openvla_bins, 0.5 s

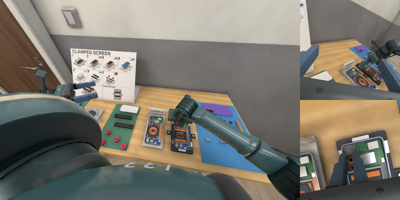R 147 115 571, 6 42 91, 99 12 -12, 12. L -234 -45 432, 89 -26 38, 46 47 -75, 110. Base. Camera 513, 0 -73 -68

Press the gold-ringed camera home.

129 129 130 59 119 136 10 128 128 128 128 128 128 255 128 128 128
